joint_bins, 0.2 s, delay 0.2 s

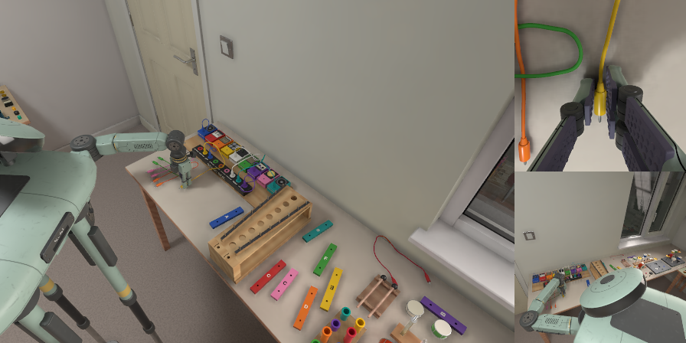R joints -24 88 89 110 92 92 -48, 630 -241 19, 0 0 -100, -61 -79 0, 11. Torso joints 569. Base. Camera -392 -653 1108, 71 5 -70, 7 -100 -1

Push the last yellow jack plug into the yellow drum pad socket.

127 135 119 130 124 129 125 15 128 128 128 128
